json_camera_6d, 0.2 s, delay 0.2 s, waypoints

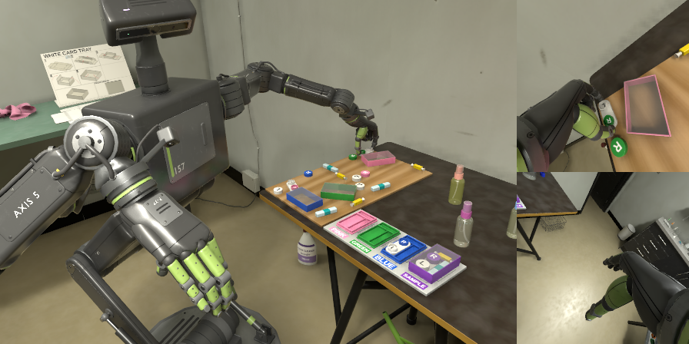R -89 150 553, 8 89 44, 84 17 -51, 96, tips 15 -12 123, 21 106 124, 4 106 125, -13 107 122, -28 104 102. L 385 -84 1444, 8 89 44, -83 31 -47, 36, tips 15 -11 124, 15 -82 125, 6 -44 68, -10 -40 61, -21 -40 55. Base. Camera 620, -8 -89 -44
{"right": {"position": [-0.089, 0.150, 0.553], "rotation": [0.529, -0.415, 0.740, 0.845, 0.172, -0.507], "gripper": 0.096, "thumb": [0.015, -0.012, 0.123], "index": [0.021, 0.106, 0.124], "middle": [0.004, 0.106, 0.125], "ring": [-0.013, 0.107, 0.122], "little": [-0.028, 0.104, 0.102]}, "left": {"position": [0.385, -0.084, 1.444], "rotation": [0.558, 0.325, -0.764, -0.826, 0.309, -0.472], "gripper": 0.036, "thumb": [0.015, -0.011, 0.124], "index": [0.015, -0.082, 0.125], "middle": [0.006, -0.044, 0.068], "ring": [-0.010, -0.040, 0.061], "little": [-0.021, -0.040, 0.055]}, "base": [0.000, 0.000, 0.000]}

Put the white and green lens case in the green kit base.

{"right": {"position": [-0.089, 0.150, 0.553], "rotation": [0.529, -0.415, 0.740, 0.845, 0.173, -0.507], "gripper": 0.096, "thumb": [0.015, -0.012, 0.123], "index": [0.021, 0.106, 0.124], "middle": [0.004, 0.106, 0.125], "ring": [-0.013, 0.107, 0.122], "little": [-0.028, 0.104, 0.102]}, "left": {"position": [0.386, -0.085, 1.443], "rotation": [0.558, 0.325, -0.764, -0.826, 0.308, -0.472], "gripper": 0.022, "thumb": [0.015, -0.018, 0.124], "index": [0.015, -0.077, 0.125], "middle": [0.006, -0.044, 0.067], "ring": [-0.010, -0.041, 0.060], "little": [-0.021, -0.041, 0.053]}, "base": [0.000, 0.000, 0.000]}
